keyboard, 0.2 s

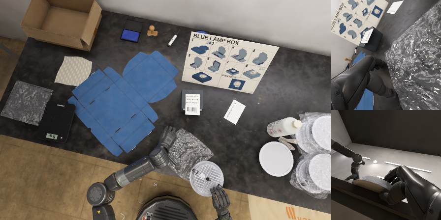R 244 1095 -168, -38 3 93, 0 -100 3, 28, tips 15 25 124, 21 68 126, 4 68 126, -12 68 122, -27 64 110. L 17 1099 94, -17 98 12, -58 0 -81, 85, tips 15 1 125, 20 -100 126, 4 -98 125, -12 -100 122, -28 -98 106. Base. Camera 1113, 0 97 23, 100 0 0

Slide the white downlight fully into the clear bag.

R> d1 r1 w1 i1 j1 x15 ring -1 -1 -1 little 0 -2 -1 L> x6
